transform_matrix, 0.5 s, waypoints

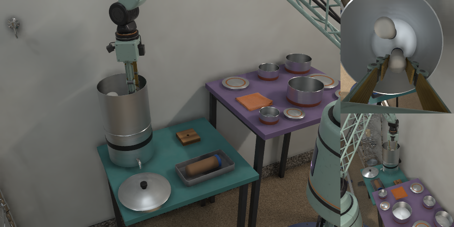R 870 13 308, 0 0 -100, 40 -91 0, 48. Base. Camera 111 1046 983, 42 -74 -53, -88 -47 -6
matrix: 0.914 0.405 -0.001 0.870 0.405 -0.914 0.001 0.013 -0.001 -0.001 -1.000 0.308; gripper: 0.048
base: 0.000 0.000 0.000

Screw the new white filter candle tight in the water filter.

matrix: 0.917 -0.398 0.000 0.870 -0.398 -0.917 0.002 0.013 -0.001 -0.001 -1.000 0.308; gripper: 0.039
